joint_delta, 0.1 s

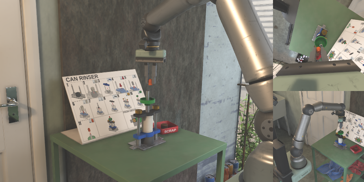R joints -1 22 -13 88 5 71 47, 561 -81 263, 0 0 -100, 87 50 0, 15. Torso joints 533. Camera -201 701 450, 72 -67 -20, -68 -73 1

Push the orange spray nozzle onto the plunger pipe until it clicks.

R501510506486505502489485
